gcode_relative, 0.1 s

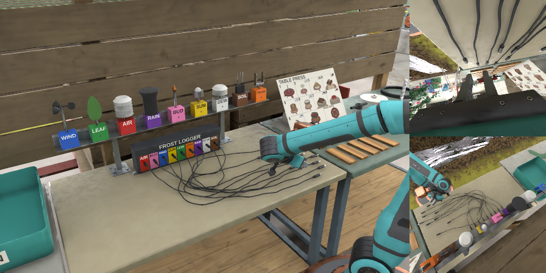R 415 -2 73, 4 -82 -57, 100 5 0, 23. Camera -346 925 768, 76 -47 -44, -54 -84 -4

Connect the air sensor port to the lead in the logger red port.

G91 G1 X-4.8 Y-9.0 Z-0.6 A0.0 B-0.1 C-1.4 S23.5
